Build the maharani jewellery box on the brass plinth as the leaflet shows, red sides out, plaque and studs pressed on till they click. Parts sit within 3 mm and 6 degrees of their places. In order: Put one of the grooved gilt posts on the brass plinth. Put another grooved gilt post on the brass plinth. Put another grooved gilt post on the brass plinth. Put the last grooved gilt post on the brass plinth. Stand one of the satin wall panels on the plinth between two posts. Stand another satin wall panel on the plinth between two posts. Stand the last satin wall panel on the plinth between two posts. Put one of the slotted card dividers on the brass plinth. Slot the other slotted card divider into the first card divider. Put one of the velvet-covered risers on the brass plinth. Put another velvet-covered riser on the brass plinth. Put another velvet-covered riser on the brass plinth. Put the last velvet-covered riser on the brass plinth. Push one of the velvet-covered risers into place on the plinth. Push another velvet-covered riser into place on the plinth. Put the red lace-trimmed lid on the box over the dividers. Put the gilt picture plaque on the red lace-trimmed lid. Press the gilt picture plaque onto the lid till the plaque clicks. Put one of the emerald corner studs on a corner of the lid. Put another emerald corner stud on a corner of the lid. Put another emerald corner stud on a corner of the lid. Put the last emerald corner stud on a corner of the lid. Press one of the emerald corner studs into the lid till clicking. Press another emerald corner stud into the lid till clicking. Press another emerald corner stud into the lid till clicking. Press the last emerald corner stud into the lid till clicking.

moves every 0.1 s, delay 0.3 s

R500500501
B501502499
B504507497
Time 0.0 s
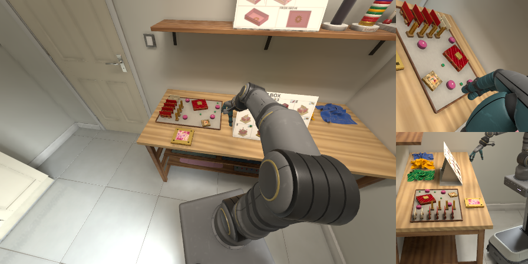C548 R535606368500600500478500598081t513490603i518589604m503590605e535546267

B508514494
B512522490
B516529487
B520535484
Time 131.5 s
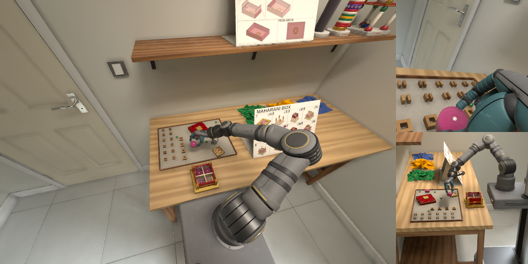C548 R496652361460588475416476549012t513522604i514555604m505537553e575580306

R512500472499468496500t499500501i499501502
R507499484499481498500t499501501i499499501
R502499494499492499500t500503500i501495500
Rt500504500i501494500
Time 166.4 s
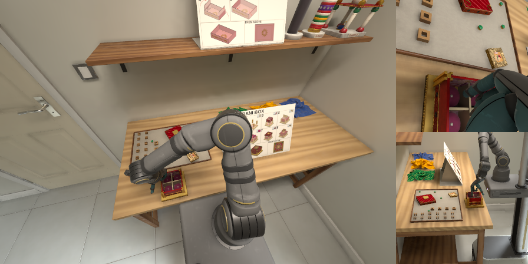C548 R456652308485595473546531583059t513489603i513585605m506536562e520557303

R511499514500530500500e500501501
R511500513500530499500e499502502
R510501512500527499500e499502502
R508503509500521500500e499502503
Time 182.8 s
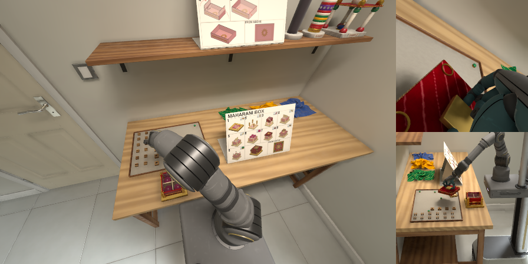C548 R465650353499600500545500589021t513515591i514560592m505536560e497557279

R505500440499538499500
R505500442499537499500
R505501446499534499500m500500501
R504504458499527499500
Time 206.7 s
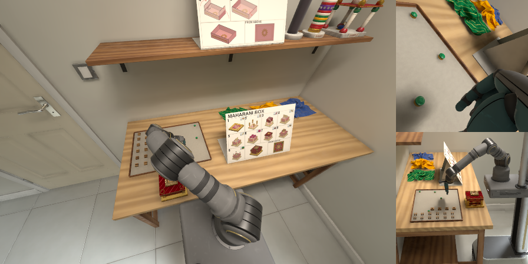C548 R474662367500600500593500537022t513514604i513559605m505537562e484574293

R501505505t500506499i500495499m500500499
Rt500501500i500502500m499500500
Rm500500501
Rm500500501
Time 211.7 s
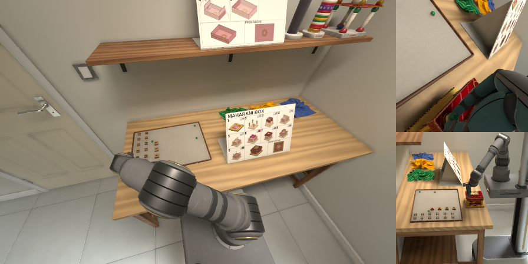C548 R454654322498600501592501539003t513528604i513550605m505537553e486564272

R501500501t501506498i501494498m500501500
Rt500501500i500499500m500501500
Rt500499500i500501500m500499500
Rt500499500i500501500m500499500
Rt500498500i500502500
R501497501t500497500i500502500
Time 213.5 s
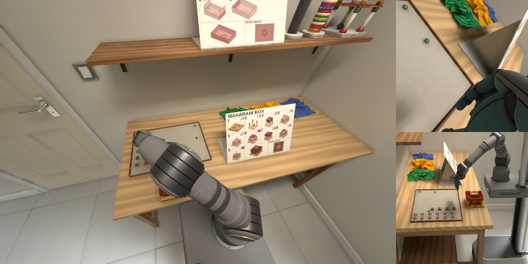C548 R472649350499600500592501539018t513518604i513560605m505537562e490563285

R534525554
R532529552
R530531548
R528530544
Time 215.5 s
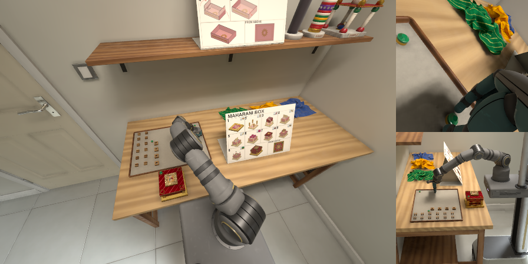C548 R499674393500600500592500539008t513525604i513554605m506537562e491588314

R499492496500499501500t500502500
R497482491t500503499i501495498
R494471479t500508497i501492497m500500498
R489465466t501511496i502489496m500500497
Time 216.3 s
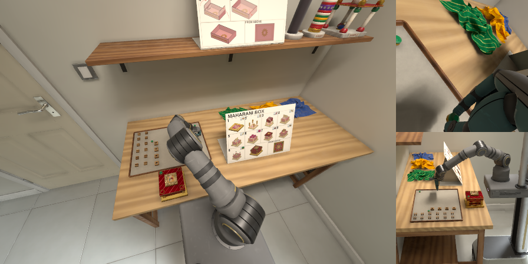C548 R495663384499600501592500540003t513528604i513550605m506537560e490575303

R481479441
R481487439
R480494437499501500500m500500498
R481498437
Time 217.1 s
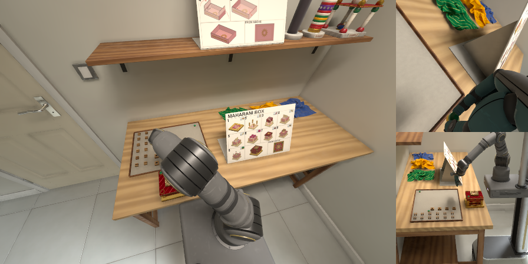C548 R482649342499600501592501539003t513529604i513550605m506537555e498556277

R497508488
R499504496500500500500
hold
hold
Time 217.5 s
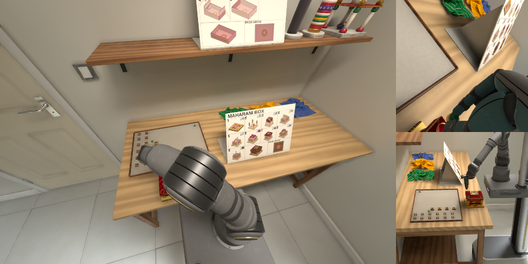C548 R477651328499600501592500539003t513529604i513550605m506537553e499555273

hold
R500501502
R499503502500500501500
R499504502
R500503501
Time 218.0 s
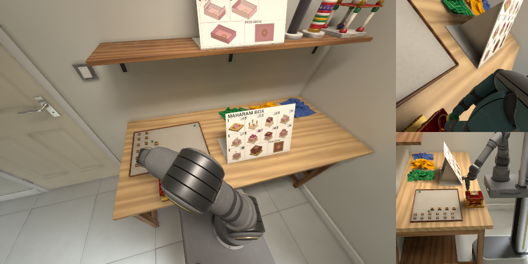C548 R477652327499600501592500539003t513529604i513550605m506537553e498555273

R501503501
R501504501
R501504501
hold
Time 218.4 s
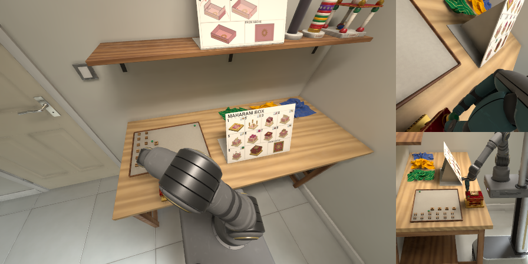C548 R476654327499600501592501539003t513529604i513550605m506537553e497556273

R501501500
hold
hold
hold
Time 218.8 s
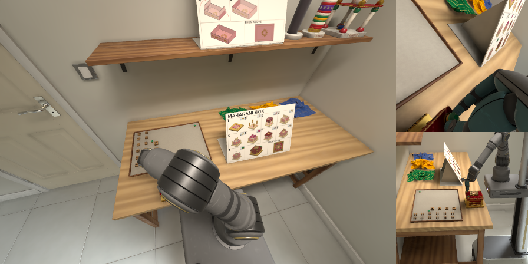C548 R476655327499600501592501539003t513529604i513550605m506537553e497556273

Rt501505498i501495498
R501500501t500499500i500499500
Ri500501500
Rt500499500i500502500
R501499501t500498500i500502500
R501497501t500497500i500503500
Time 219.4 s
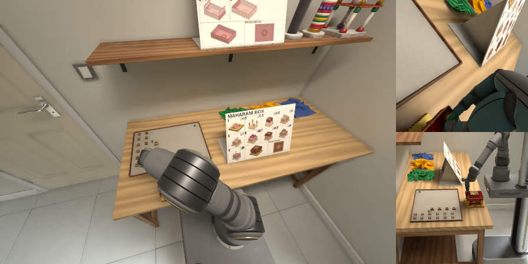C548 R476655327499600501592501539004t513528604i513551605m506537553e496556273

R501489501t500492500i500508500m500500503
R499483502500499500500m500499506
R489482513500492500500i499505500m500499506
R478487526500483500500m500500505
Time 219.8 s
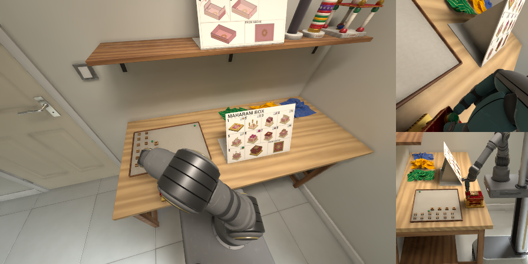C548 R476654327499600501592501539008t513525604i513554605m506537553e497556273

R467493538500474500500m500500504
R461497545500469500500t500499500
R457499548500467500500
R456501550500466500500
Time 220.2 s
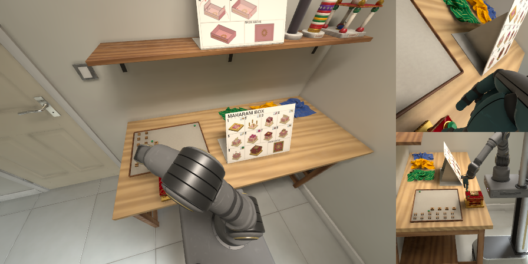C548 R471649333498600500586501551017t513519604i513560605m506536560e497556274

R457503550501466500500
R457506549501466500500
R458512548501466500500
R459519547500467501500
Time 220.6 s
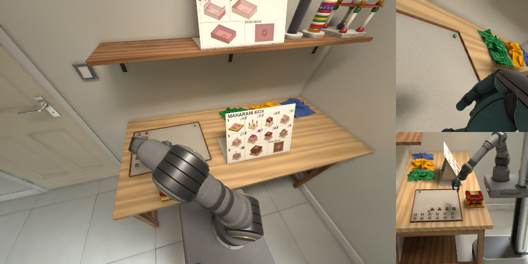C548 R457648348499600499563501578017t513518604i512560605m506536562e491561279

R461526546500468501500
R462530544501470501500
R465531541501472501500
R468530536501475501500
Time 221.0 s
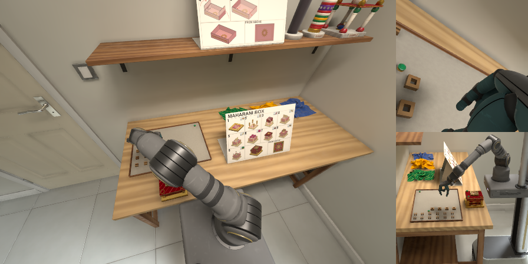C548 R440654368501600499520501598017t513518604i512560605m506536562e485573293

R477526528500481501500
R485521519500487501500
R493512510
hold
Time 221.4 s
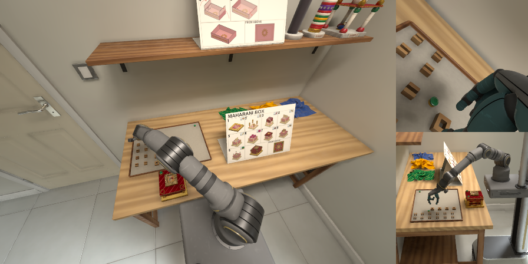C548 R427665382501600500486500599018t513518604i512560605m506536562e484588306

hold
R501500500
hold
R501501500t500503500i500496500
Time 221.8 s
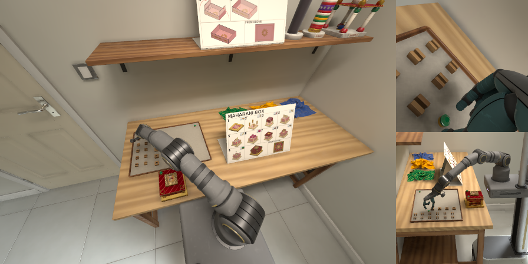C548 R424669385501600500478500598018t513518604i512560605m506536562e484593309

R500505501500499501500t500505500i500494500
R500511501i500494500
R500512502t500504500i500494500
R500509501t500504500i501494500
R501504501t500504500i501494500
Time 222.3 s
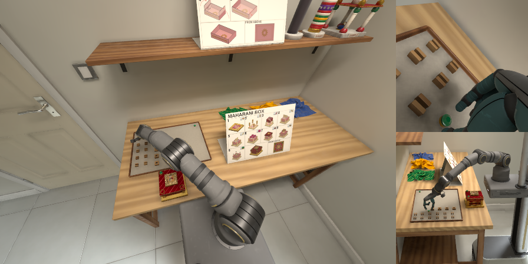C548 R424670386500600500477500597012t513521604i513556606m506536562e484594309

R501501500t500504500i501494500
Rt500504500i501494500
R501499500t500503499i500495498
R501490499t500507498i501492497m500500498
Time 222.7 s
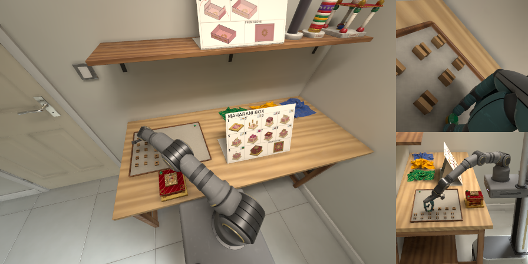C548 R424673386500600500477500597005t513525605i513550606m506536562e484596309

R502479497500502500500t501511496i502489495m500500497
R507469484500507500500
R514465469500514500500t501512496i502489496m500500497
R519465456500521500500m500500497
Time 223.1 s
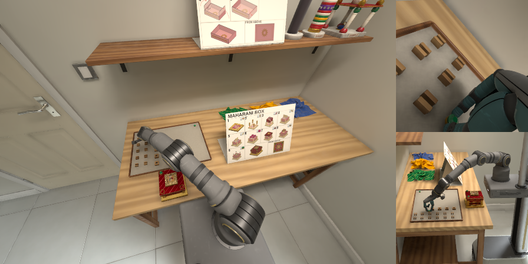C548 R424672386500600500477500597004t513526605i513548606m506536561e484593309

R523466449500525500500t501512497
R525469445500526500500m500500497
R526471444500527500500
R526475442499528499500
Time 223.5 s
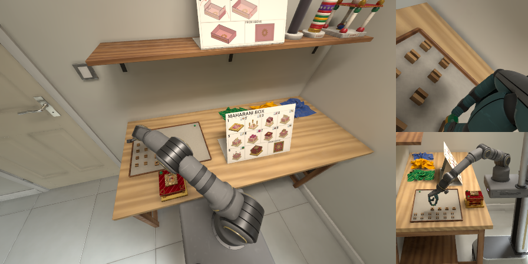C548 R428660374499600500496500600003t512527604i514548605m506536557e483577295

R526480441499529499500t502511497m500500498
R527487439499529499500
R527492439500529499500
R528496438500529499500m500501499
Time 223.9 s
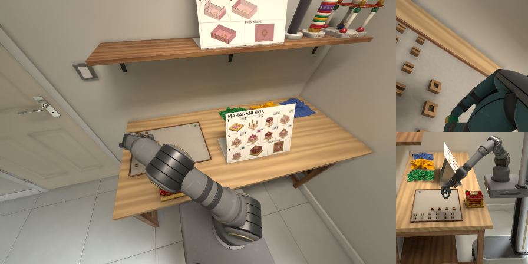C548 R437650353499600500529500596003t512527604i514548606m506536555e486565280

R527498438499530499500
R527499438499530500500
R527500438499530500500
R526502441499528500500
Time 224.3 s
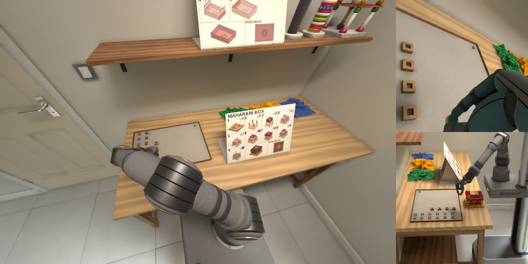C548 R446647333499600501558500582003t513527604i514548606m506537554e490561272

R524506447499525499500
R517511462499519499500
R510515477499512499500
R505512490
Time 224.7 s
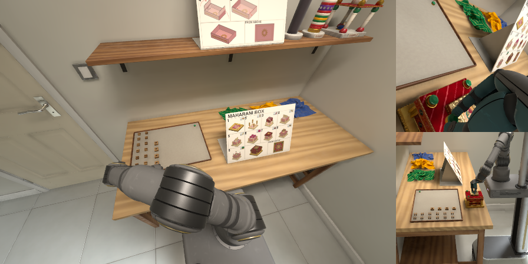C548 R456647308498600501586501552004t513527604i514548606m506537553e496556265

hold
hold
hold
hold
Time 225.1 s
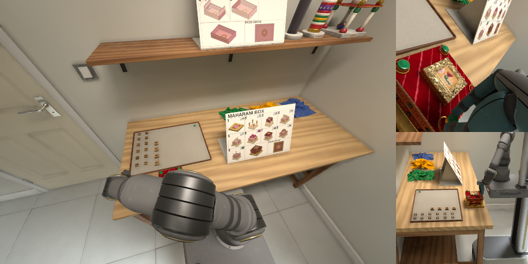C548 R460652300499600500592501539004t513527604i514548606m506537553e495557264

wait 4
R501501502
R501503503500500501500
R502504503
R501503502
R501503501
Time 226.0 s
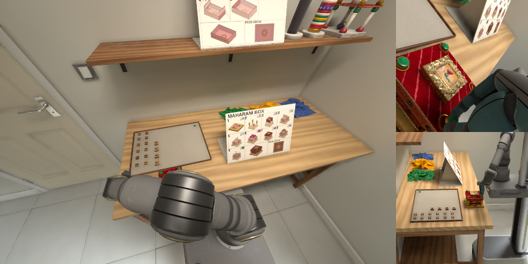C548 R460652300499600500592501539004t513527604i514548606m506537553e495557264

R501504501
R501504501
hold
hold
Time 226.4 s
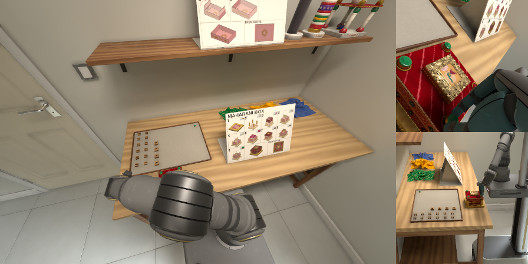C548 R460654300498600500592501539004t513527604i514548606m506537553e494558264

hold
R501500501t502509497i501491497
R501501501t500503499i500497499
Rt500499500i500501500
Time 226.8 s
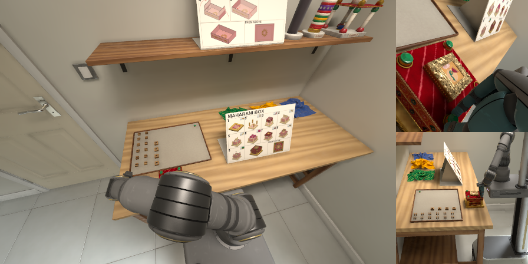C548 R460655300498600500592501539004t513527604i514548606m506537553e494558264

R501499501t500499500
Rt500498500i500502500
R501497501t500498500i500502500
R501489501t500495500i499507500m500500501
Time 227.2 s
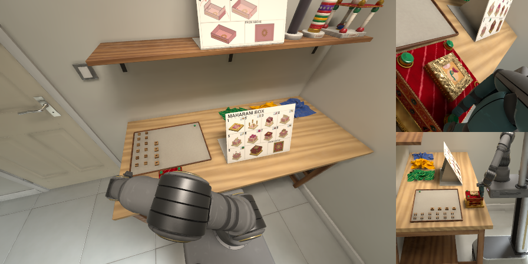C548 R460655300498600500592501539005t513526604i513549606m506537553e493558264

R502481504t500493500i499510500m500499504
R506481520500496500500t500495500
R511487540500491500500m499499506
R516494557500486500500m499500505
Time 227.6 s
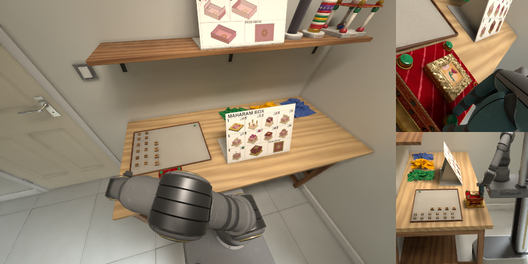C548 R460654300498600500592501539009t512523605i513552606m506537553e494558264

R519498564500484500500m500500505
R521500568500483499500m500500502
R521500569501483499500m500501502
R520499569501483500500
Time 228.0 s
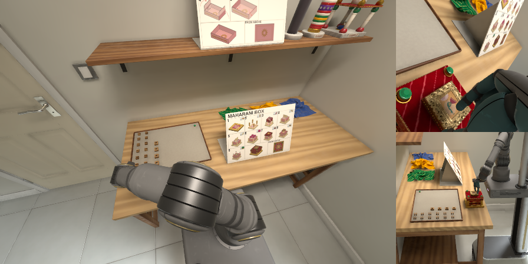C548 R464648315498600500587502550018t512518604i513561606m505536560e499555269

R520499569501483500500
R520500569501483500500
R520500570501483500500
R520502569501483500500
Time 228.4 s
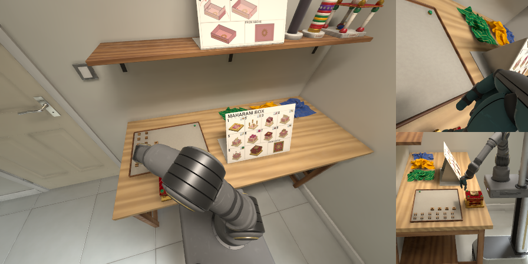C548 R471648340499600499574501567018t512518604i513561606m505537562e499555276

R520505569500483501500
R520510568500483501500
R519514568501483501500
R519519567501483500500
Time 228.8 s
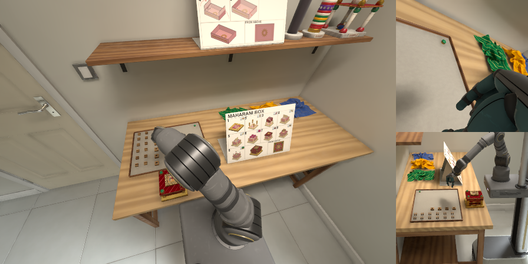C548 R479649365500600499558501581019t512518604i513561606m505537563e497559287

R519522566501484500500
R519524565501484500500
R518525564501484501500
R517525562501484501500
